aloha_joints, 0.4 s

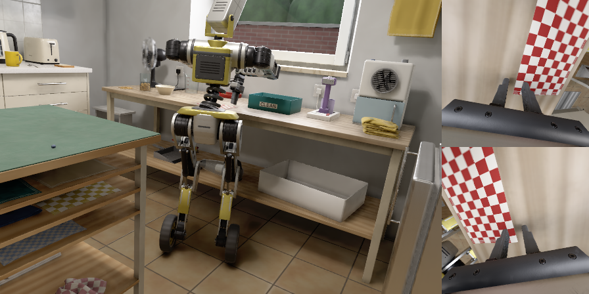R joints 75 15 -83 64 91 -92 -19, 484 -59 806, -26 11 -96, 88 -38 -28, 28. L joints 79 -4 -87 24 -97 98 95, 546 87 807, -26 11 -96, -88 38 29, 28. Torso joints 351. Base. Camera -1658 -289 1121, 95 13 -28, 16 -98 8
[1.383, -0.068, -1.514, 0.427, -1.687, 1.717, 1.663, 0.25, 1.307, 0.266, -1.451, 1.111, 1.592, -1.601, -0.336, 0.25, 0.351, 0.000, 0.000, 0.000]

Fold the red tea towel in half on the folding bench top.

[1.402, -0.020, -1.501, 0.526, -1.689, 1.677, 1.711, 0.31, 1.335, 0.284, -1.457, 1.158, 1.550, -1.587, -0.307, 0.31, 0.351, 0.000, 0.000, 0.000]
